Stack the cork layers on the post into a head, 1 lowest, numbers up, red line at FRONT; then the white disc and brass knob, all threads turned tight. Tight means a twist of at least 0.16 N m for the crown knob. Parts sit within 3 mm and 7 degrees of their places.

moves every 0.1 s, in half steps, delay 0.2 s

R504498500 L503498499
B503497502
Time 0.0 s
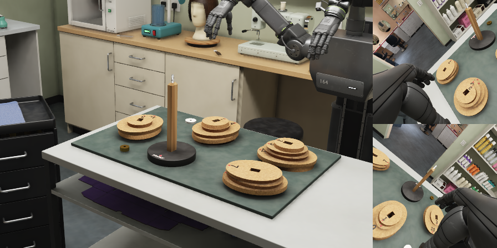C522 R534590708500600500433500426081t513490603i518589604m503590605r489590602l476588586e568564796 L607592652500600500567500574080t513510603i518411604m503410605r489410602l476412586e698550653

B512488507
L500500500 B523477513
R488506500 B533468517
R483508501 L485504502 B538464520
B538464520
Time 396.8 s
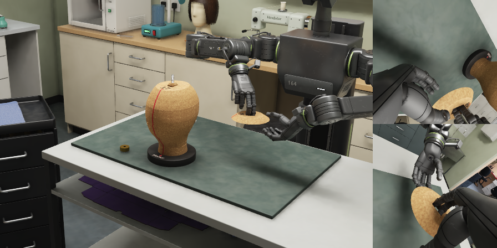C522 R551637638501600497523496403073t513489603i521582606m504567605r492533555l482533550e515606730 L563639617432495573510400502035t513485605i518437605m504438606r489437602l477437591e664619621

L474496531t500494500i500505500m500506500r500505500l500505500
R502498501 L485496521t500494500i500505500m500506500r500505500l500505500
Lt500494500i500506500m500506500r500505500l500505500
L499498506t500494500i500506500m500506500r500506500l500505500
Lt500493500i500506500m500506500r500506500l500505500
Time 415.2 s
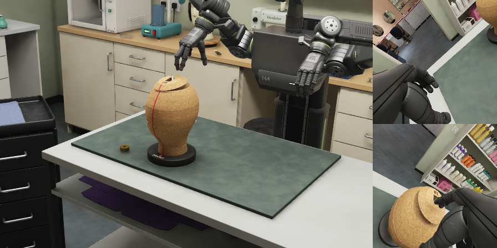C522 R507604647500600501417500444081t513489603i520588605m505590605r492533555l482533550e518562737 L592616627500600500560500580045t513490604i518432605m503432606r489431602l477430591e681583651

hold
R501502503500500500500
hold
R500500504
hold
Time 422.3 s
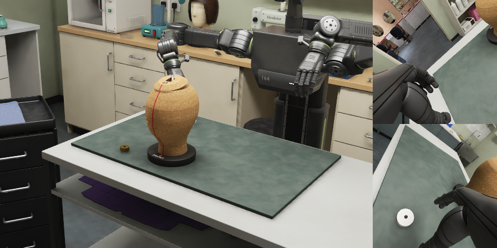C522 R499655720502600501539500408081t513489603i520588605m505589606r492533555l482533550e495612814 L591616627500600500560500580045t513490604i518432605m503432606r489431602l477430591e681583651

R503498499
hold
hold
R503498499
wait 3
R503488492500504500500
R504474479499510502500
R508450458499520502500
R510426438499532502500
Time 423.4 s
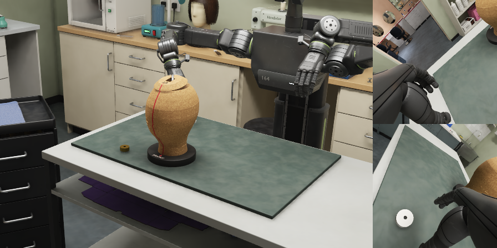C522 R499653719502600501537500407081t513489603i520588605m505589606r492533555l482533550e494610813 L591616627500600500560500580045t513490604i518432605m503432606r489431602l477430591e681583651

R511402418499542502500
R514384402499550502500
R517374393499554502500
R518370388497556501500
R519370387497558501500
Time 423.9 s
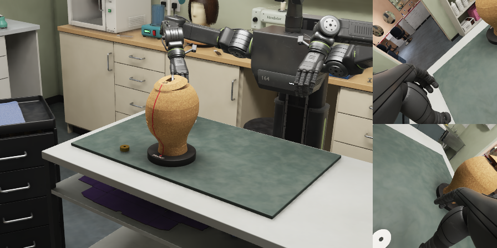C522 R501635703501600501510501401081t513489603i520588605m505589606r492533555l482533550e490597799 L591616627500600500560500580045t513490604i518432605m503432606r489431602l477430591e681583651

R518372384497558501500
R513384378499558502500e537390370
R508398370498558503500e549398361
R500418361498558503500e559414353
R495440358498554503500e566438350
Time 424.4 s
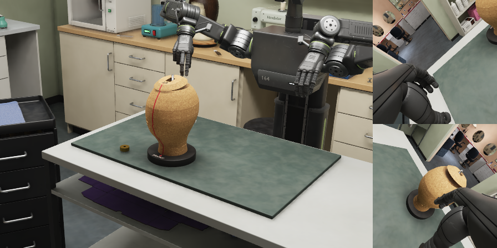C522 R504611679501600501471501404081t513489603i520588605m505589606r492533555l482533550e494575774 L592616627500600500560500580045t513490604i518432605m503432606r489431602l477430591e681583651

R491464372496548502500e563462362
R490486395497538501500e553482385
R492504429497526501500
R494516461499516502500
R493520484
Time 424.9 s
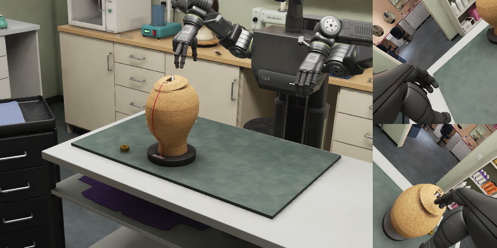C522 R503603654501600500443501418081t513489603i520588605m505589606r492533555l482533550e505567749 L592616627500600500560500580045t513490604i518432605m503432606r489431602l477430591e681583651

R496518495
R497512501
hold
hold
hold
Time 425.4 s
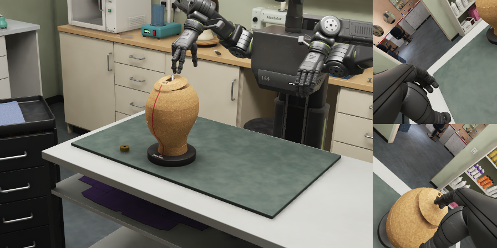C522 R502606651500600500441500420081t513489603i520588605m505589606r492533555l482533550e506567746 L592616627500600500560500580045t513490604i518432605m503432606r489431602l477430591e681583651

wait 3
R500500504
hold
hold
R500498504
hold
hold
R501500503
R501504503
R501508503
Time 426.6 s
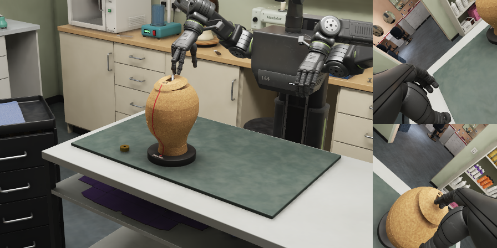C522 R502607652500600500441500420081t513489603i520588605m505589606r492533555l482533550e506567746 L592616627500600500560500580045t513490604i518432605m503432606r489431602l477430591e681583651

R501510503
R500512504
R500514504
R500514504
R501514503
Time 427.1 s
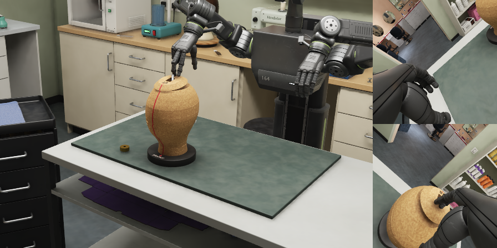C522 R502609652500600500441500420081t513489603i520588605m505589605r492533555l482533550e505568747 L592616627500600500560500580045t513490604i518432605m503432606r489431602l477430591e681583651

R499498502
hold
Rm501500500
hold
hold
